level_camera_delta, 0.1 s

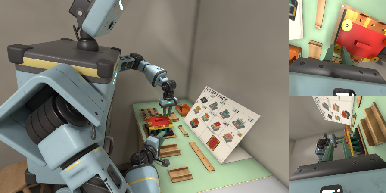R 92 501 643, 54 0 84, 0 100 0, 28. L 151 535 914, 0 100 0, -95 0 -31, 25. Base. Camera 633, 0 40 92, 100 0 0

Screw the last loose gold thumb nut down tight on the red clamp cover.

R500500500 L500500500500554500490 B500500500
